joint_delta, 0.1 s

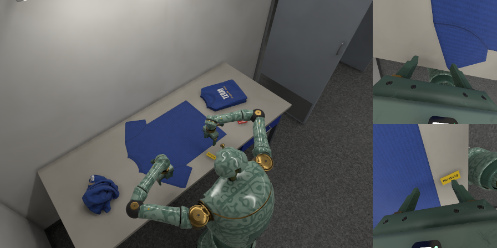R joints 121 46 -107 107 -109 99 -62, 505 -214 919, -1 1 -100, -100 -1 0, 80. L joints 112 50 -93 119 132 -110 105, 457 204 922, -1 0 -100, 2 -100 0, 80. Torso joints 218. Base. Camera -203 517 2342, 51 -38 -77, -62 -78 -3

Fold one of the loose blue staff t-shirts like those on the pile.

R495517498493488508569496 L497485496507491511521496 B500500500
